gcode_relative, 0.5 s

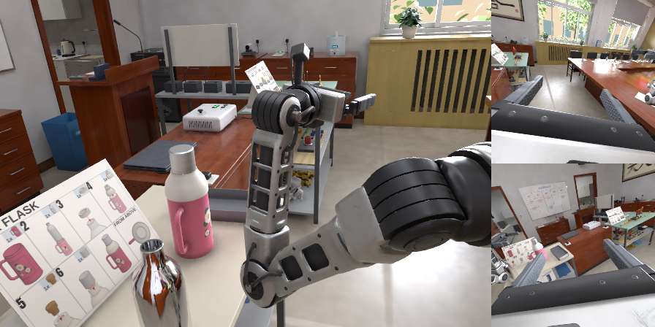R 335 -328 1309, 79 61 -7, 61 -79 2, 110. L 377 184 1267, 65 -76 -7, -76 -64 -10, 110. Base. Camera -306 458 1441, 91 -10 -40, -14 -99 -6

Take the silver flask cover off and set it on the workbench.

T1 G91 G1 X0.8 Y0.8 Z0.2
T2 G91 G1 X-0.2 Y1.0 Z0.0
M100 (base) 20.1 -0.4 -1.2
